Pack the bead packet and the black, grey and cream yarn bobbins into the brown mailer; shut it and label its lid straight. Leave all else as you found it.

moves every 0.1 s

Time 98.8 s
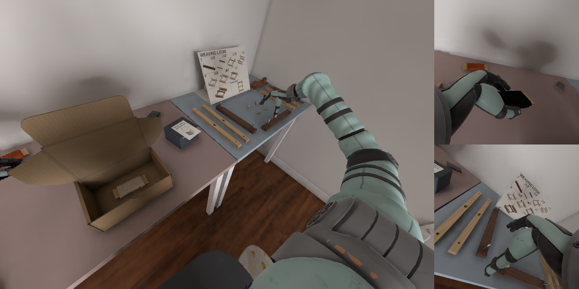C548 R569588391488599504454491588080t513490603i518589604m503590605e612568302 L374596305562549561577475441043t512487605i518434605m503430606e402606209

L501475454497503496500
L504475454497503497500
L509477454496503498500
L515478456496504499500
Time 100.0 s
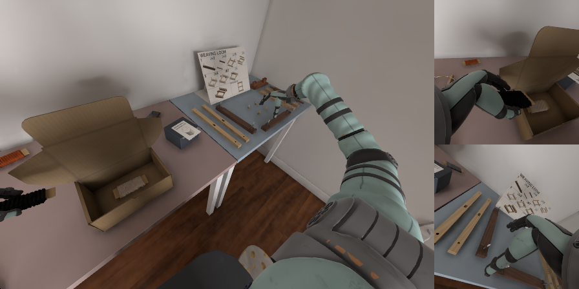C548 R569588392488599504454491588080t513490603i518589604m503590605e612569303 L410585280562566543568482429043t512487605i518434605m503430606e397603189

L541512530502506509500e514514539
L540512532503506510500e518514539
L538514533503507510500e521514538
L536515534503507510500e523512536
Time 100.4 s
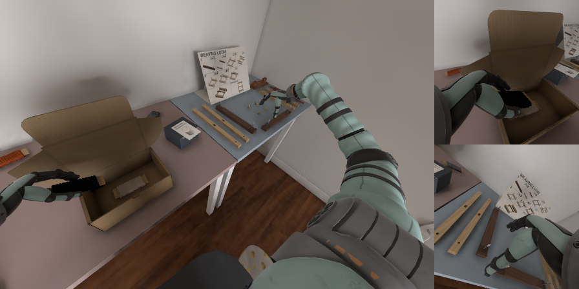C548 R569588392488599504454491588080t513490603i518589604m503590605e612569303 L426591294556573540563494423043t512487605i518434605m503430606e404608204

L534515535503507511500e523510533
L532515533504507510500
L526513527503506508500
L519510520503505507500
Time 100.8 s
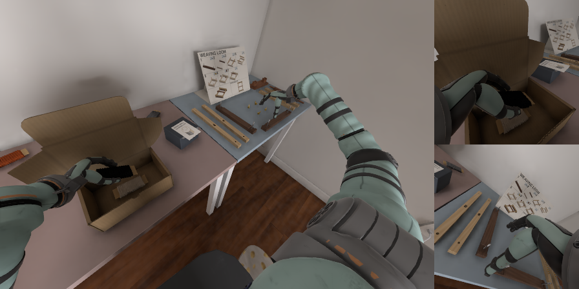C548 R569588391488599504454491588080t513490603i518589604m503590605e611569302 L439598308549579538555506417042t512487605i518434605m503430606e412612216

L510505511
hold
hold
hold
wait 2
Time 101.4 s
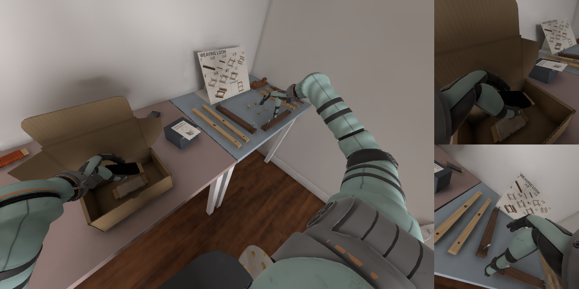C548 R569588391488599504454491588080t513490603i518589604m503590605e612569302 L441599311547580538553509416043t512487605i518434605m503430606e414612217

L501500499
hold
L502500500
hold
hold
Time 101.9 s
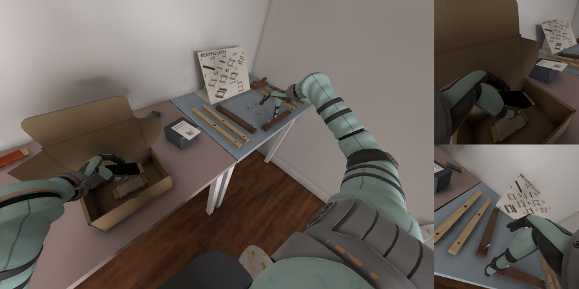C548 R569588391488599504454491588080t513490603i518589604m503590605e612569302 L441599311547580538553509416043t512487605i518434605m503430606e414612217

L500510500
L499521501
L498528502
L497531503m501509498
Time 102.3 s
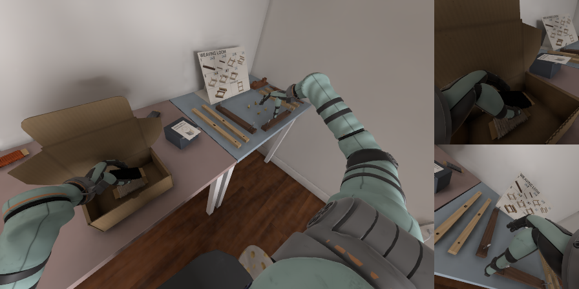C548 R569588391488599504454491588080t513490603i518589604m503590605e612569303 L440608312547580538553509415043t512487605i518434605m503430606e415615213

L497531503
L498529502
L499522501
L499515499
